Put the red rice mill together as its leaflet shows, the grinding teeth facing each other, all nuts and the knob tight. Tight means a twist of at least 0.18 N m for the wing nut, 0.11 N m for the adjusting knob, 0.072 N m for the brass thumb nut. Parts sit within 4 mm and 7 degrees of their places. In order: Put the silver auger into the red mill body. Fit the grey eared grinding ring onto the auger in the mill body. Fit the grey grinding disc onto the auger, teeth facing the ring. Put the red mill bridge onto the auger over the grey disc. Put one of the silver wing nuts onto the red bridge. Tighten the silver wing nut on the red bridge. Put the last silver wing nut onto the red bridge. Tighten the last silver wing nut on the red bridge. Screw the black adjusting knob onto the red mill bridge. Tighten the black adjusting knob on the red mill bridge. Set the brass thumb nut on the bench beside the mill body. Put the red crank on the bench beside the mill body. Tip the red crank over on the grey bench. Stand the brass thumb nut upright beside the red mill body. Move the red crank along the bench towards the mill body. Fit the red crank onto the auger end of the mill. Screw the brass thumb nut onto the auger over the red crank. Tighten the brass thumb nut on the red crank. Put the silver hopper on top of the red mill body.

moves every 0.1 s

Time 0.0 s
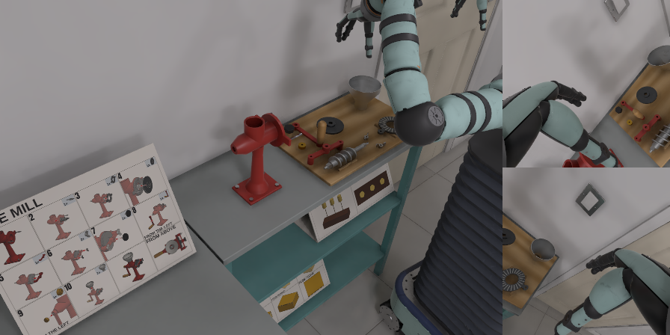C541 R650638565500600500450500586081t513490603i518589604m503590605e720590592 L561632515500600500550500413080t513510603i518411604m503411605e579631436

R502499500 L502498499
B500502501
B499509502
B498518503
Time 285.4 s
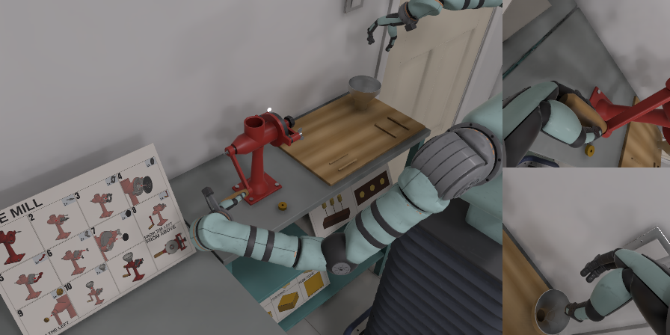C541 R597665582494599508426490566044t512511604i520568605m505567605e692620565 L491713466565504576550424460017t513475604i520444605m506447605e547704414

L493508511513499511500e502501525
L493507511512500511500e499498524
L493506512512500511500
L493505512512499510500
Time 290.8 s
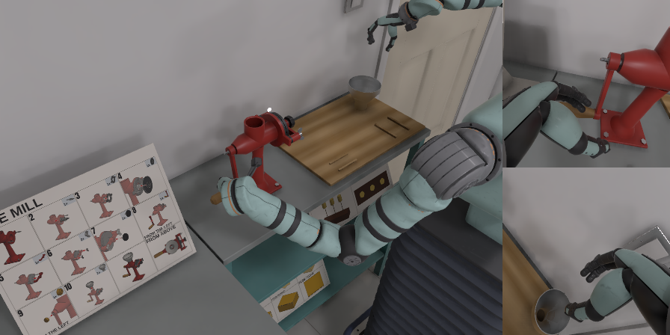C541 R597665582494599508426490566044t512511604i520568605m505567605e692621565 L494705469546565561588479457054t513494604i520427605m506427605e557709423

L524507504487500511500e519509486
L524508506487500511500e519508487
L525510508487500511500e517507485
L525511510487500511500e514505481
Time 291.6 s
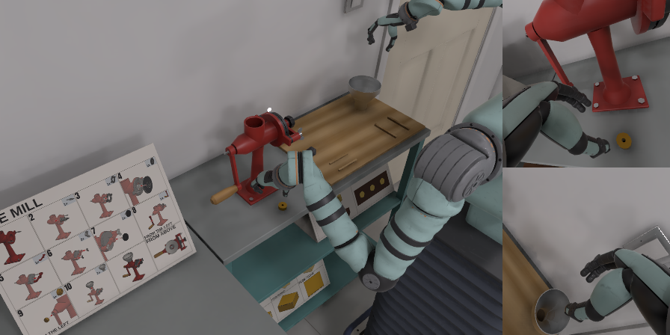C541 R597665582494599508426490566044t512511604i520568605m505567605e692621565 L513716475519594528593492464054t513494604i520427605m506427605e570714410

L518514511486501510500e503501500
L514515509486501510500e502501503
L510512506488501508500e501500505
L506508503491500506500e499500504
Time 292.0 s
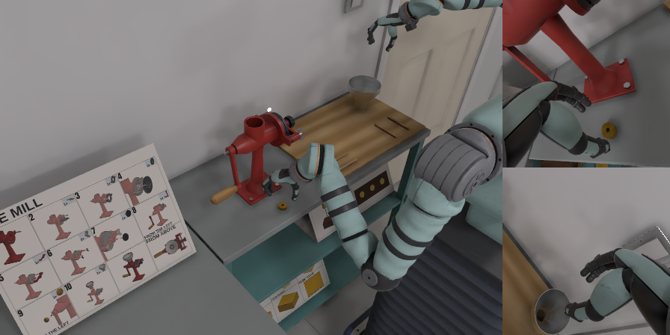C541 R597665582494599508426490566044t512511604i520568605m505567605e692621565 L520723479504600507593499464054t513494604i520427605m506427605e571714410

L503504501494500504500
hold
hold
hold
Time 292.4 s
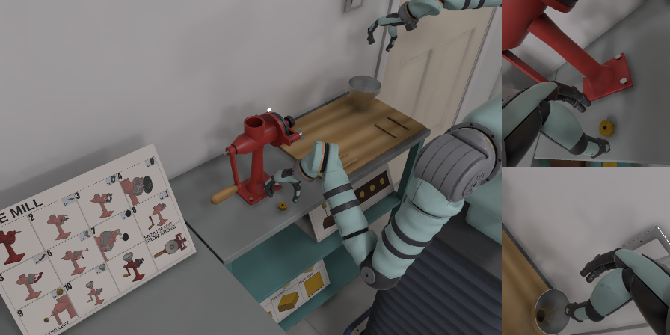C541 R597665582494599508426490566044t512511604i520568605m505567605e692621565 L520725480499600500593500464054t513494604i520427605m506427605e571714411

hold
hold
L500500499
hold
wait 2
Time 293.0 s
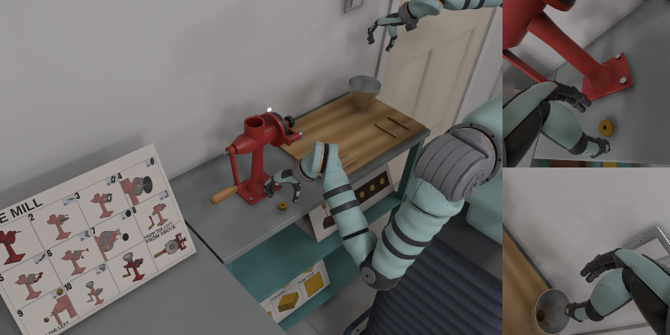C541 R597665582494599508426490566044t512511604i520568605m505567605e692621565 L520726480500600500593500464054t513494604i520427605m506427605e571714411

L501506499t500494500i500505500m499505500
L501513499
L500515498i500505500m500505500
L500514498500500499500t500499500i500501500m500501500
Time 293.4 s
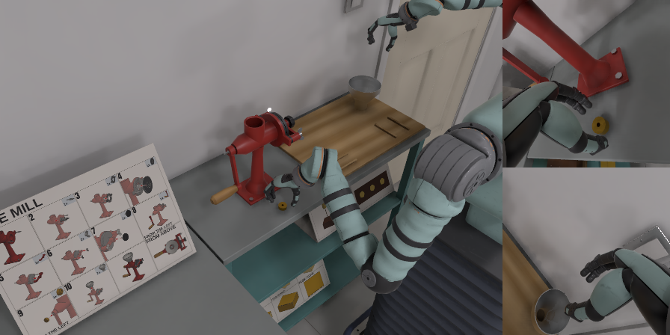C541 R597665582494599508426490566044t512511604i520568605m505567605e692621565 L521730480500600500593500464045t513489604i520431605m505431605e571714408

L501511499t500494500i499503500m500503500
L501507499t500499500i500502500
L500503499t500496500i500503500
Lt500501500i500501500
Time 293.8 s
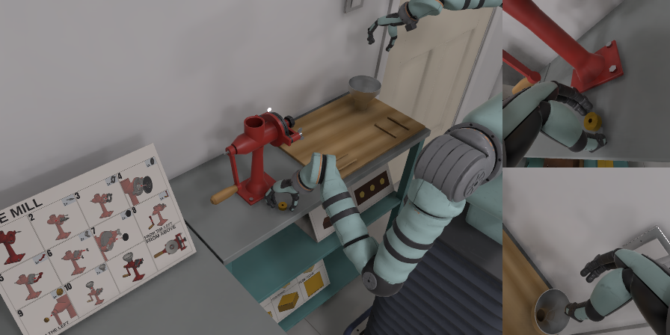C541 R597665582494599508426490566044t512511604i520568605m505567605e692621565 L521735480500600500593499464039t513486605i520434605m505434605e571714406

hold
hold
Lt500495500i500505500m500505500
Lt500495500
Li500505500m500505500
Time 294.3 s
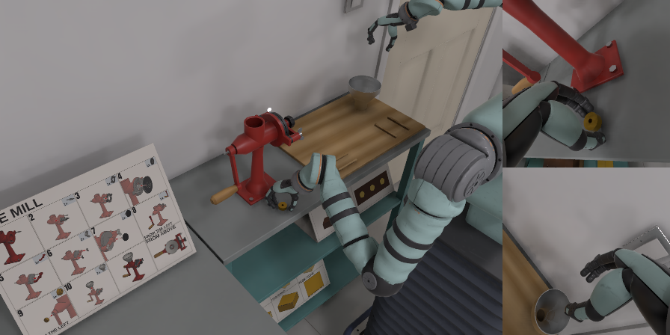C541 R597665582494599508426490566044t512511604i520568605m505567605e692621565 L520735480500600500593499464032t513483605i520439605m505438605e571714406

Lt500496500i500505500m500505500
Lt500496500i500505500m500505500
Lt500496500i500505500m500505500
Lt500495500i500505500m500505500
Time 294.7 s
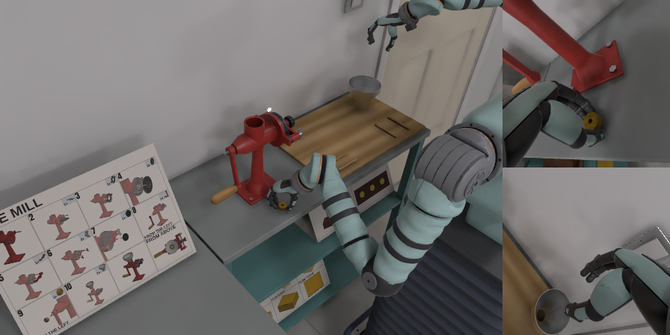C541 R597665582494599508426490566044t512511604i520568605m505567605e692621565 L520735480500600500593499464022t513479605i520444605m505444605e571714406

Lt500495500i500505500m500505500
Lt500498500i500503500m500505500
Lt500497499i500502499m500501499
Lt501491498i499503499m500503498
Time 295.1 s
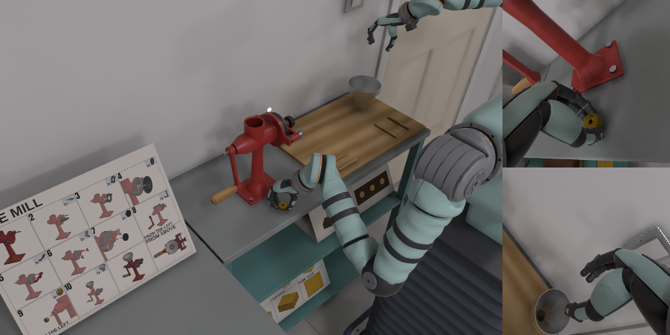C541 R597665582494599508426490566044t512511604i520568605m505567605e692621565 L520734480500600500593499464019t513478605i520446605m505446606e571714406

Lt501485496i499505498m500505497
hold
Lt501486496i499507498m500507498
hold
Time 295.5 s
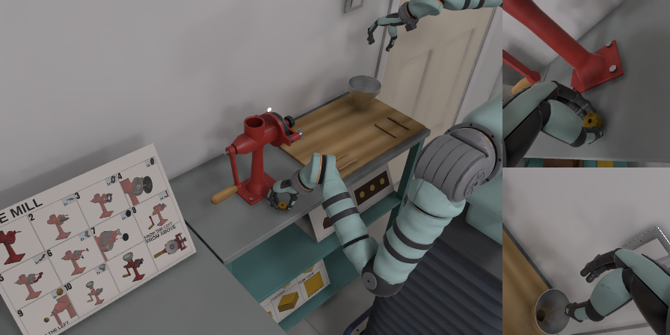C541 R597665582494599508426490566044t512511604i520568605m505567605e692621565 L520735480500600500593499464017t513476604i520446605m505446605e571714406

hold
L501493499i499507498
L501486499
L500481499502500499500
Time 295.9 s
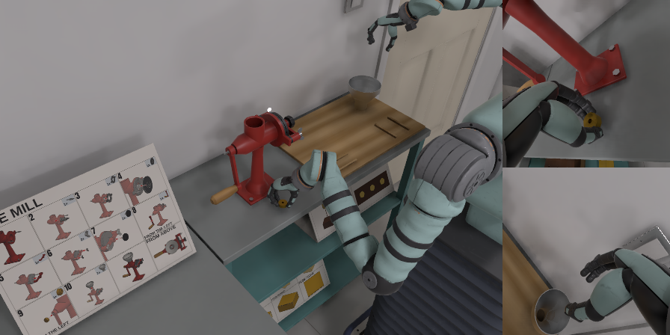C541 R597665582494599508426490566044t512511604i520568605m505567605e692621565 L521731480501600500593499464017t513476604i520446605m506446606e571714408

L499478499503500496500e498500509
L496480498506500492500
L494485496510500488500
L491486495511499487500
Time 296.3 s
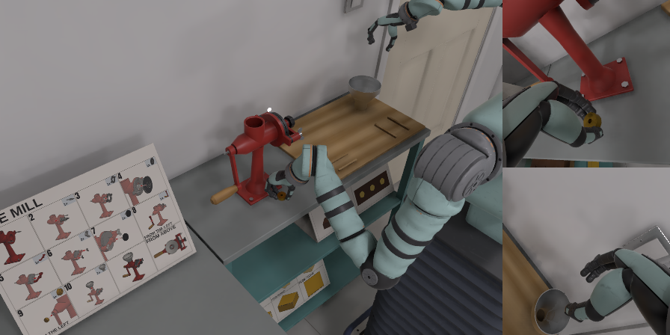C541 R597665582494599508426490566044t512511604i520568605m505567605e692621565 L519724479515598512593491463017t513476604i520446605m506446606e571714411

L487485494511499487500
L484484494510499486500
L482483493510500486500
L480482493511500487500
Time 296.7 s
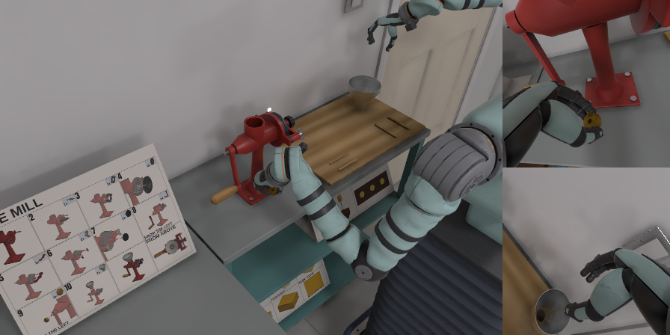C541 R597665582494599508426490566044t512511604i520568605m505567605e692621565 L513718477532591525590479462017t513476604i520446605m506446606e566713415

L477481493511499487500
L475480493510499486500
L474480493510499486500
L472480493511499487500
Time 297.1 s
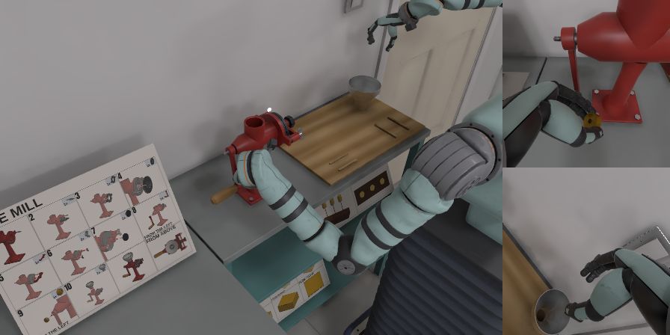C541 R597665582494599508426490566044t512511604i520568605m505567605e692621565 L501708475552575541584465458017t513476604i520446605m506446606e554708416

L471481493511500487500
L471481494510500486500
L471481496510499486500
L472482497510499487500m499508496e475479508
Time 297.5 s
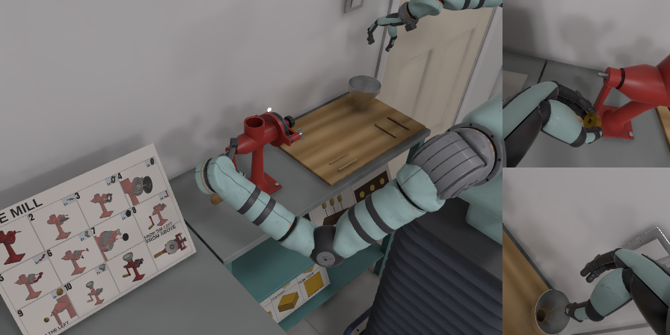C541 R597665582494599508426490566044t512511604i520568605m505567605e692621565 L490701473565557550576456452017t513476604i520446605m506446606e540699415

L473484498510499487500
L476486499510499486500
L478487501510499486500
L482489503509498487500
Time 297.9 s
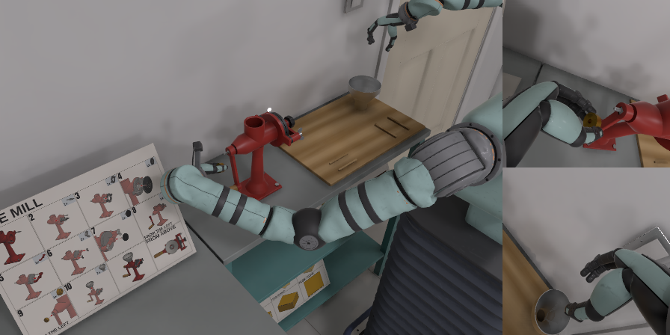C541 R597665582494599508426490566044t512511604i520568605m505567605e692620565 L477693474576530558564448444017t513476605i520447605m505447605e530689418

L487491504509498487500
L494493506509499486500
L500495508509499487500
L503497507507499490500
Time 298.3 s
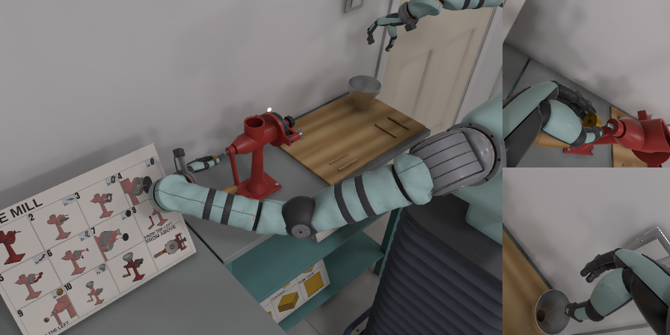C541 R597665582494599508426490566044t512511604i520568605m505567605e692620565 L475691477578506562554444437017t513476605i520447605m505447605e526683421

L505498505504499493500
L504498503502499496500
hold
hold
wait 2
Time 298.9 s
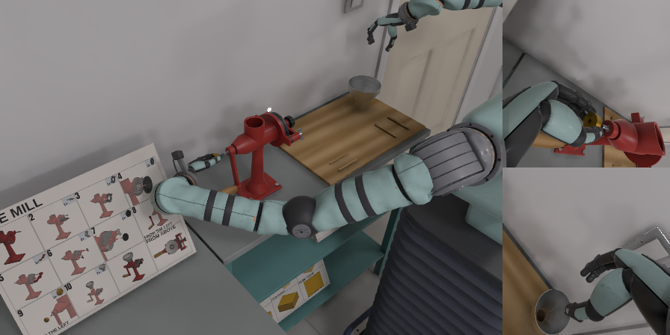C541 R597665582494599508426490566044t512511604i520568605m505567605e692620565 L475691478578500563551443436017t513476605i520447605m505447605e526683422

L503498499
hold
L502498500t500486496m500507498
L502497500501501500500
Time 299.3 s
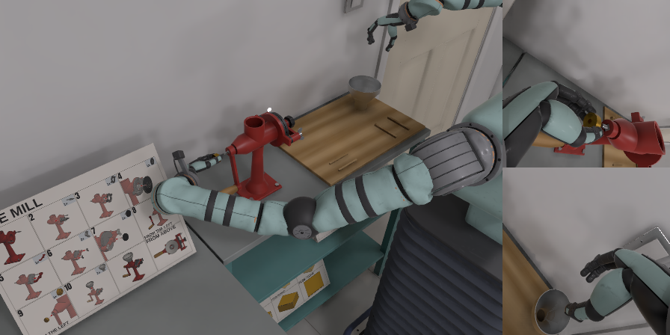C541 R597665582494599508426490566044t512511604i520568605m505567605e692620565 L476691478578500562551443436017t513476604i520447605m505446605e526684422

hold
L501498500500500500500
L502498500499500501500
L503498502498500502500
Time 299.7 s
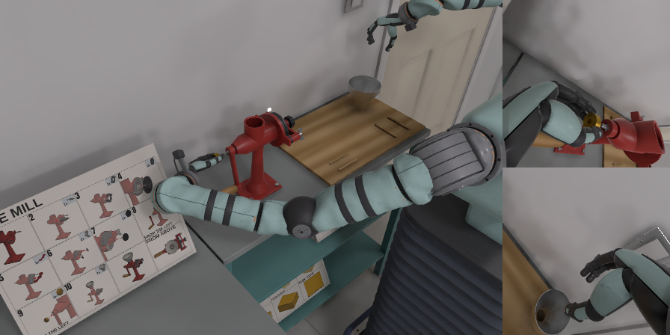C541 R597665582494599508426490566044t512511604i520568605m505567605e692620565 L476690478579500562551443436017t512476604i520447605m505446606e526684422

L504498503e502503506
L505497503499500501500e503503506
L505498503
L504498502
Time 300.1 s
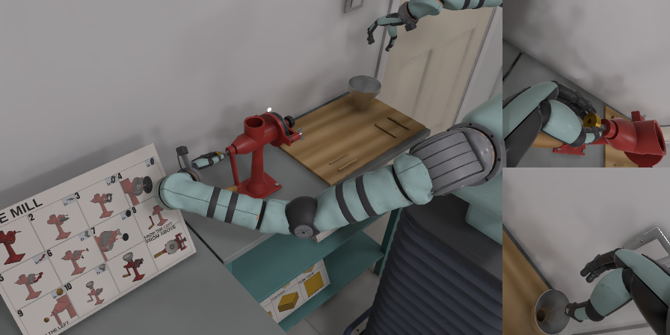C541 R597665582494599508426490566044t512511604i520568605m505567605e692620565 L477690480578503562552442437017t512476604i520447605m505446606e528685423

L504498501
L505498502
L505498502
L504498502
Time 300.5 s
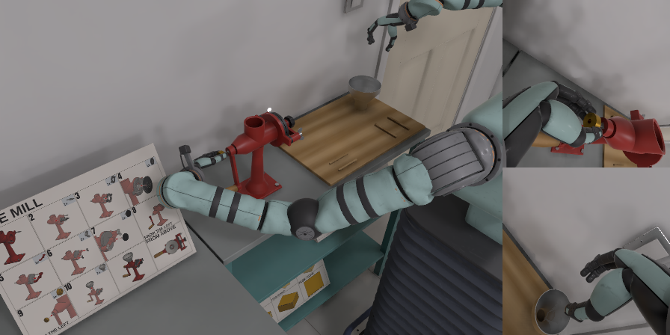C541 R597665582494599508426490566044t512511604i520568605m505567605e692620565 L479690481578503562552442437017t512476604i520447605m505446606e529686423

L504498502
L505498502
L505498502
L504498502
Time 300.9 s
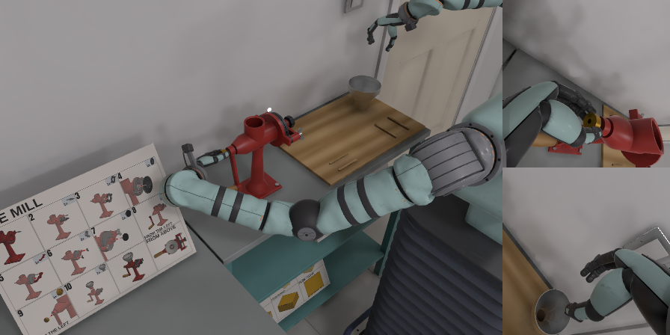C541 R597665582494599508426490566044t512511604i520568605m505567605e692620565 L480690482578503562552442437017t512476604i520447605m505446606e530688424

L504498502
L504498502t503487496m500508496
L504498502
L504498501
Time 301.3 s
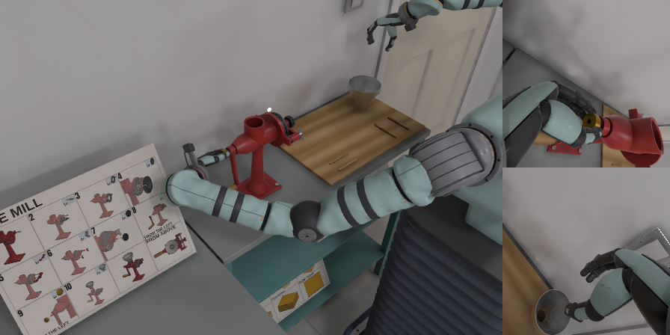C541 R596665582494599508426490566044t512511604i520568605m505567605e692620565 L481690482578503562552442437017t513476604i520447605m505446605e530688424

hold
hold
L501499500501500499500t501490497i499504499m500505498
L499500500502499499500t500496500i500502500m500502500
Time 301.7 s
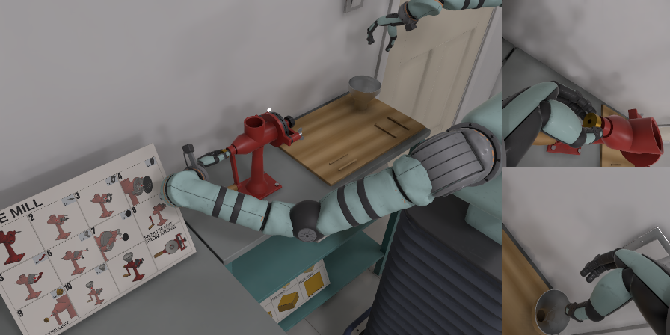C541 R597665582494599508426490566044t512511604i520568605m505567605e692620565 L481691482578502562551442436017t513477604i520447605m505447605e530688424

L498501501500496501500t500501500i500499500m500499500
L497502502498494502500i500498500m500498500
L496503503497494503500t500500499i500497500m500497500
L496503503497494504500t500498499i500496500m500496500
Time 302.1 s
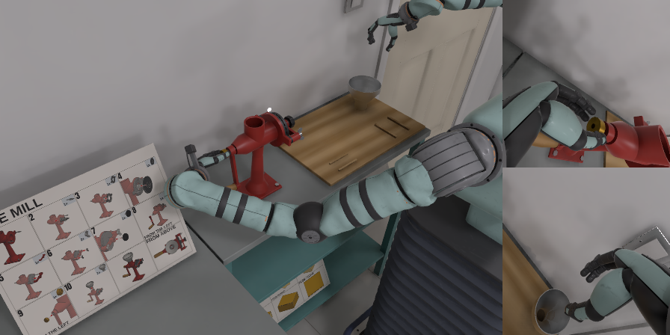C541 R597665582494599508426490566044t512511604i520568605m505567605e692621565 L479692483573506568558443442028t513486605i520445605m505445605e532690424

L497505502498494503500t500499499i500494500m500494500
L498507501498495502500t500502499i500488500m500489500
L498508502t501501499i500489500m500489500
L498508504i500492500
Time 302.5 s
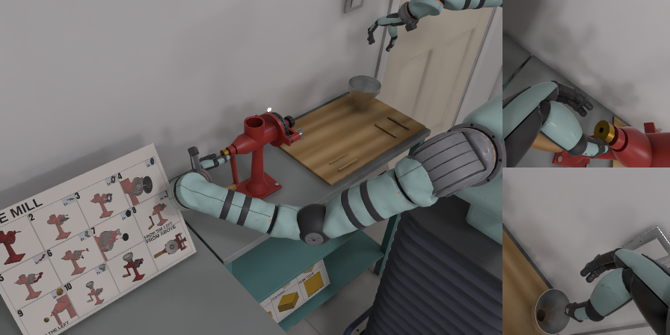C541 R597665582494599508426490566044t512511604i520568605m505567605e692621565 L478695484569509572563444447046t511494604i520435605m505435605e534692425

L497505505t502496500i500496500
L497503505t503493500
L497500505t505492500
L496497506t506491500
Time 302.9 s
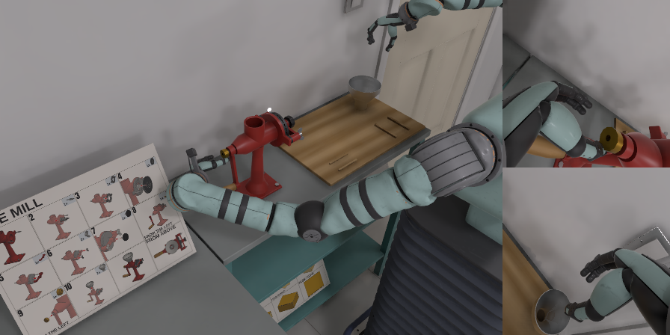C541 R597665582494599508426490566044t512511604i520568605m505567605e692621565 L476697486569509572563444446050t508494604i520432605m505432605e533691426

L496495506t508492500
L497494505t509494500
L498491503t511496501
L500490501t510500501
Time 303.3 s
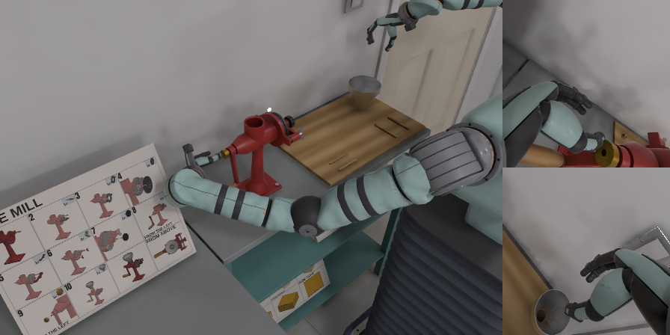C541 R596665582494599508426490566044t512511604i520568605m505567605e692620565 L474696488569509572563444447039t515483604i520431605m505432605e531689427

L502490500t506503501e499498504
L504491498t503505501e500499504
L505493497t500506501e501501500
L505494496t498508501
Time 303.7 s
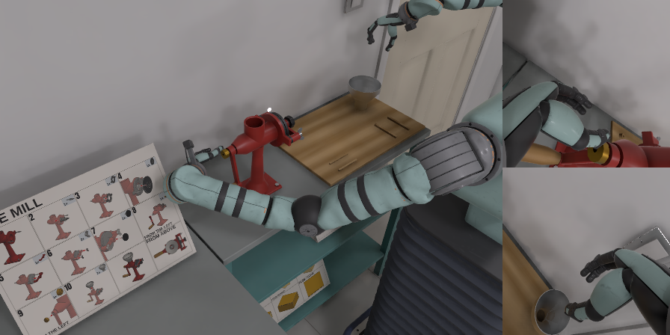C541 R597665582494599508426490566044t512511604i520568605m505567605e692620565 L475693487569509572563443447041t520485604i520431605m505432605e531689428

L506497495t496508500
L506499494t495508500
L506500494t494506500
L505503494t492504500
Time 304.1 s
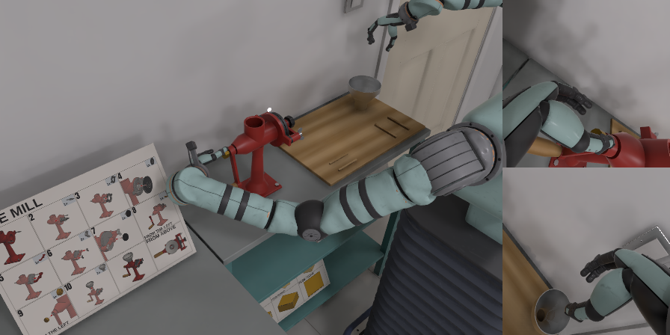C541 R597665582494599508426490566044t512511604i520568605m505567605e692620565 L477693485569509572563443447050t519494605i520431605m505432605e533691426

L504505496t491501500
L502506498t490498500
L501506500t492495500
L500506501t495493500
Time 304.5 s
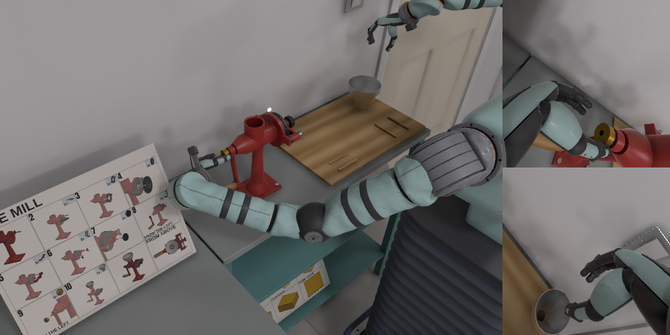C541 R597665582494599508426490566044t512511604i520568605m505567605e692621565 L477696484569509572563443447053t509497604i520431605m505432605e534692425

L498505503t498491500
L498502504t501491500
L497500504t503492500
L497498505t505493500
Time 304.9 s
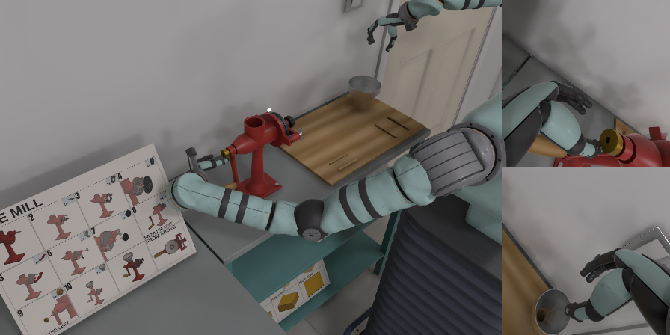C541 R597665582494599508426490566044t512511604i520568605m505567605e692621565 L476697486569509572563444446047t506491604i520431605m505432605e533691427

L497496505t507495500
L498494504t508497500
L499491503t509500500
L500490501t508503501
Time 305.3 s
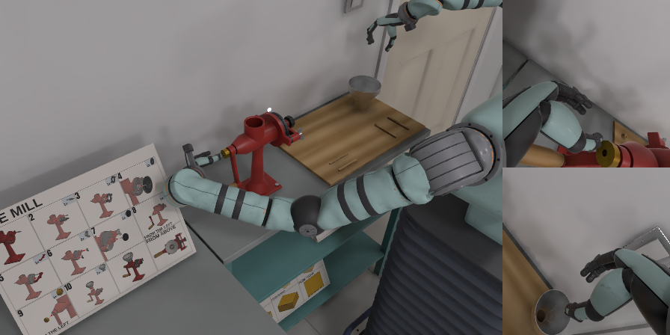C541 R596665582494599508426490566044t512511604i520568605m505567605e692620565 L474696488569509572563444446038t510483603i520431605m505432605e531689428

L503491499t507506501
L505491498t505508501
L505492497t502510501
L506494496t499511501
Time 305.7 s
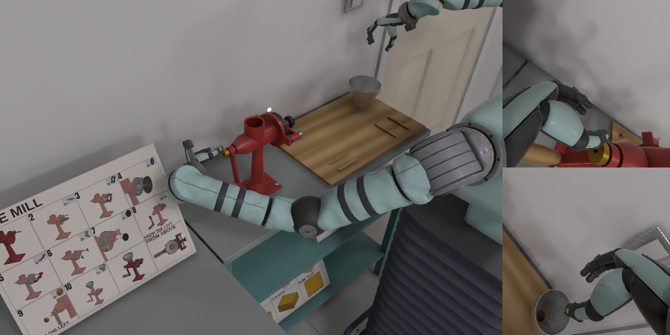C541 R597665582494599508426490566044t512511604i520568605m505567605e692620564 L475693488569509572563443447040t519484604i520431605m505432605e531689427

L507497495t496510500
L507499494t495509500
L506501494t494506500
L504504494t493503500e503504501
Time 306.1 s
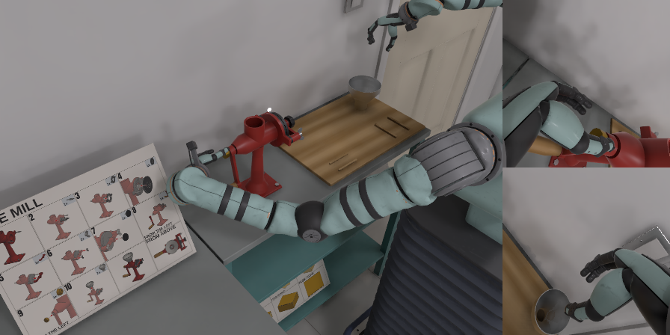C541 R597665582494599508426490566044t512511604i520568605m505567605e692620565 L477693485569509572563443447052t517496604i520431605m505432605e533691425

L503505496t492499500
L503506498t493496500
L501506500t494494500
L500505501t496493500
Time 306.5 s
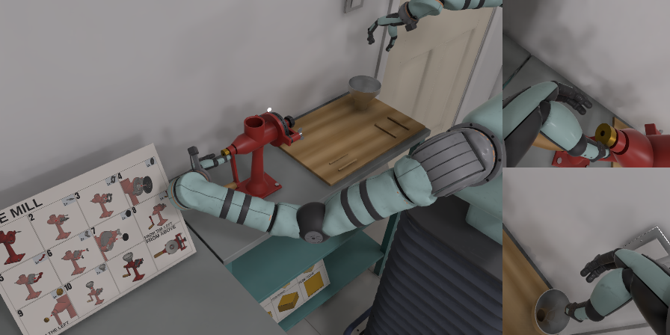C541 R597665582494599508426490566044t512511604i520568605m505567605e692621565 L477696485569509572563443447053t509497604i520431605m505432605e534692426

L499504502t499491500
L498502504t501491500
L497500505t503491500
L496498505t505493500
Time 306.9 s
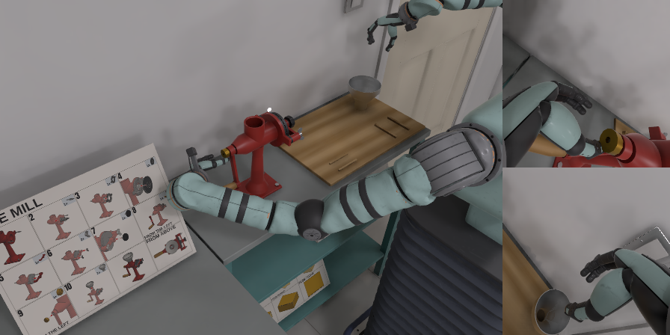C541 R597665582494599508426490566044t512511604i520568605m505567605e692621565 L476697486569509572563444446046t506490604i520431605m505432605e533691427

L497496504t507494500
L498494504t508497501
Lt509500501
Lt508503501
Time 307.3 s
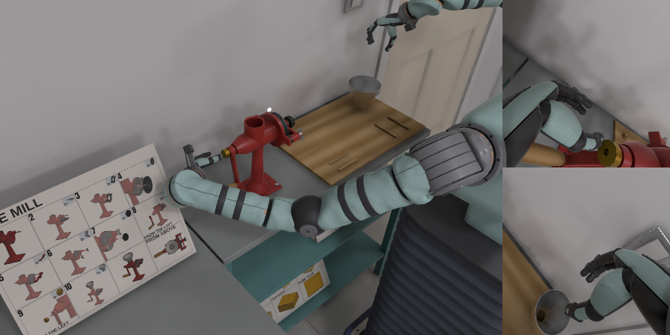C541 R596665582494599508426490566044t512511604i520568605m505567605e692621565 L475697488569509572563443446038t512483604i520431605m505432605e532689428

Lt506506501
L502497500t504507501
Lt503509501
Lt502510500
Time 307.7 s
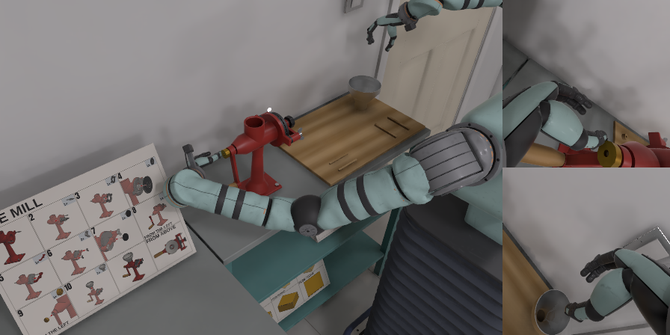C541 R596665582494599508426490566044t512511604i520568605m505567605e692620565 L474697488569509572563443447039t516484605i520431605m505432605e531689428

L503497499t501511500
Lt500512500
L503495499t499513500
L503492500t498514500
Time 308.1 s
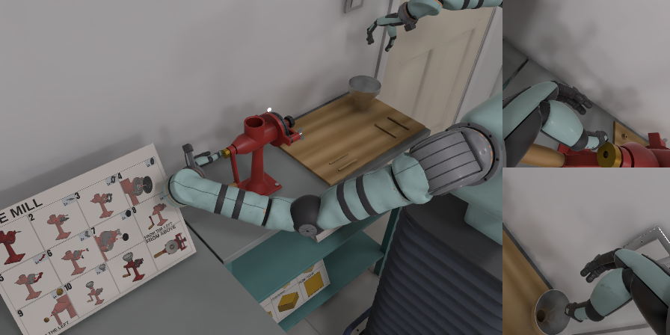C541 R596665582494599508426490566044t512511604i520568605m505567605e692620564 L474696488569509572563443447040t516484604i520431605m505432605e531689428

L503491499t498515499
L504490498t497516499
L506491496t496517499
L508493495t494517499
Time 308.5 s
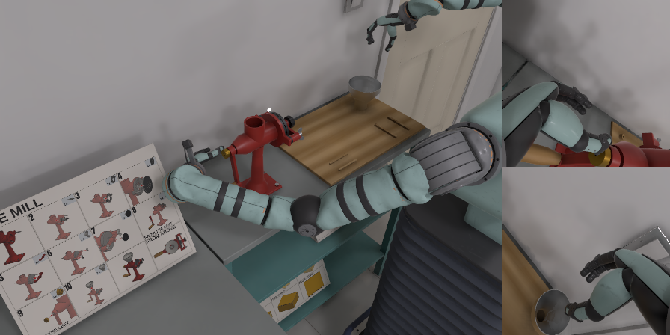C541 R596665582494599508426490566044t512511604i520568605m505567605e692620564 L474693488569509572563443447046t519490604i520431605m505432605e531689428

L508496494t492514499
L506498494t492506499
L504501495t494500500
L504503496t500490501
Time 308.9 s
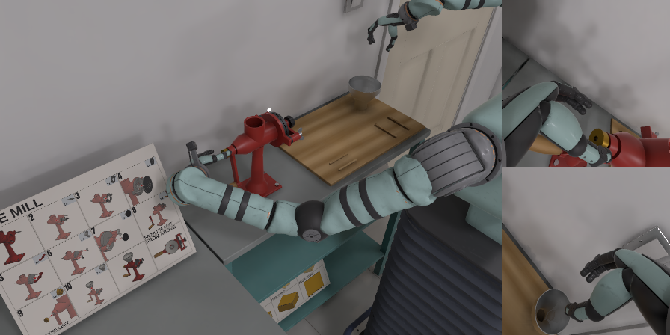C541 R597665582494599508426490566044t512511604i520568605m505567605e692621565 L477693485569509572563443447058t510502603i520431605m505432605e533691426

L504503496t502489501
L503503497t503489501
L502505499t502489500
L500506501t501488500
